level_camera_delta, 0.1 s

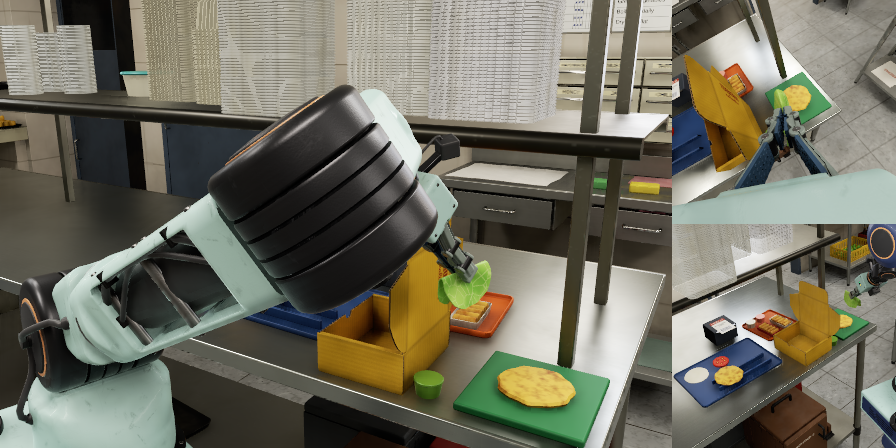R 165 287 795, 54 70 46, 64 0 -77, 2. Base. Camera 532, 0 27 96, 100 1 0

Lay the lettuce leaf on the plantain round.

R534543516501503499498 B500500500
